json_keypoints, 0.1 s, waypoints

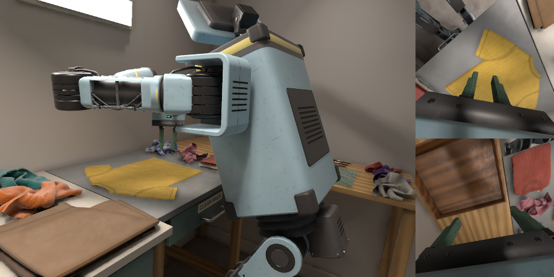R 345 -511 1092, 0 -1 -100, 0 100 -1, 110. L 310 94 976, 0 0 -100, 72 69 0, 30. Base. Camera -320 769 1192, 55 -81 -19, -82 -58 7
{"right": {"points": [345.2, -509.2, 1212.3, 345.3, -575.6, 1093.0, 345.5, -445.6, 1091.5]}, "left": {"points": [310.5, 94.9, 1095.9, 328.4, 111.9, 975.8, 292.1, 76.9, 976.0]}, "base": [0.0, 0.0, 0.000]}

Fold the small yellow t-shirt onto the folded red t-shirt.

{"right": {"points": [344.7, -510.2, 1212.9, 344.7, -575.2, 1093.0, 344.8, -445.2, 1092.9]}, "left": {"points": [285.5, 114.2, 1030.7, 304.5, 129.7, 910.5, 264.9, 98.5, 910.8]}, "base": [0.3, -0.2, 0.000]}
